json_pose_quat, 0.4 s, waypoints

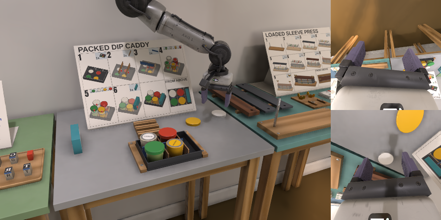R -75 -73 875, 0 0 -100, -43 -90 0, 73. L 440 179 1056, 0 0 -100, 0 -100 0, 94. Base. Camera 760 -262 1231, -91 1 -42, 1 100 -1
{"right": {"position": [-0.075, -0.073, 0.875], "rotation": [0.000, 0.976, -0.219, 0.000], "gripper": 0.073}, "left": {"position": [0.440, 0.179, 1.056], "rotation": [0.000, -1.000, 0.000, 0.001], "gripper": 0.094}, "base": [0.000, 0.000, 0.000]}

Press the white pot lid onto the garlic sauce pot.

{"right": {"position": [-0.099, -0.053, 0.860]}}
